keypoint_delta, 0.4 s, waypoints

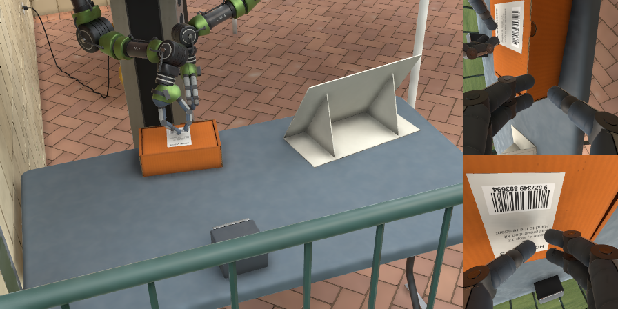R -211 1024 1644, 35 86 -38, 92 -25 29, 9, tips 0 -14 146, 12 12 146, -12 12 146. L -185 1027 1804, 11 62 -78, -9 79 61, 14, tips 0 16 145, 12 -15 147, -12 -15 146. Base. Camera 1876, -3 57 82, 100 5 0

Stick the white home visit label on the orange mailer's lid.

R500521506505498501496501498t500501499i500500500m500500500 L500500500499504503500497498t500500500i500500500m500500500 B500500500
